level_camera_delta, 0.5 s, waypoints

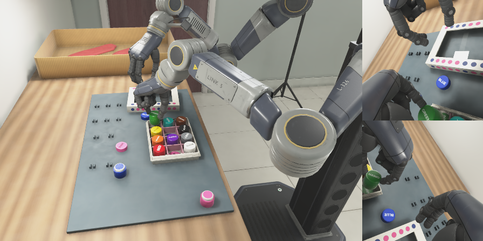R -99 398 797, 0 100 0, -71 0 -71, 39, tips 15 20 124, 24 74 125, 6 74 125, -10 41 66, -21 39 60. L -65 438 661, 0 100 0, 82 0 -57, 14, tips 15 -27 124, 15 -67 125, 7 -44 63, -10 -42 57, -22 -41 51. Base. Camera 513, 1 57 82, 100 -3 0

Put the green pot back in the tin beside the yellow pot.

R500500500500500500499t500500500i500499500m500499500l500500500 L501524500500500500501t500502500i500498500m500499500r499499500l500500500 B500500500
